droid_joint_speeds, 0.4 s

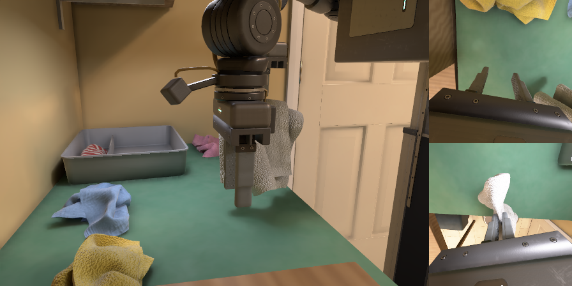R joints 105 -8 -105 101 -71 11 1, 420 46 226, 1 0 -100, 31 -95 1, 8. L joints 93 37 -110 99 -72 -1 -27, 522 287 141, 1 0 -100, 2 -100 0, 51. Torso joints 781. Base. Camera 617 674 301, -16 -96 -24, -99 16 0

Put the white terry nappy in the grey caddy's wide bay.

[0.05, 0.06, 0.03, 0.06, -0.01, 0.04, -0.07, 0.96, 0.00, 0.00, 0.00, 0.00, 0.00, 0.00, 0.00, 0.54, 0.000, 0.000, 0.000, 0.000]
